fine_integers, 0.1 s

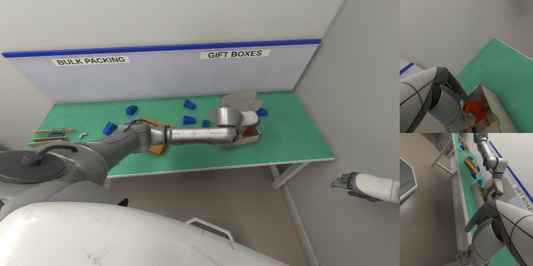R 464 -401 114, 27 -1 -96, 19 98 4, 25, tips 14 22 134, 16 80 135, 7 47 80, -11 43 71. L 661 -36 77, 35 -6 -93, -55 80 -26, 14, tips 15 -29 134, 16 -69 135, 7 -49 68, -11 -46 60. Base. Head 20 54. Camera 123 23 700, 55 20 -81, 34 -94 0
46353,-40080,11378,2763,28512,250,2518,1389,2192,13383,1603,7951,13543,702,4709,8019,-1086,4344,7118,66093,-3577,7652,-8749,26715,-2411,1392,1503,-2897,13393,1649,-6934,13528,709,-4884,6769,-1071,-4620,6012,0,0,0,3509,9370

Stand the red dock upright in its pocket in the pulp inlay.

46354,-40076,11379,2762,28509,237,2522,1386,2245,13395,1590,7916,13542,698,4720,8041,-1085,4359,7086,66016,-3494,7650,-8754,26711,-2408,0,1602,-4897,12797,1954,-4970,12922,706,-4887,6763,-1069,-4624,6005,-1,22,0,3488,9370
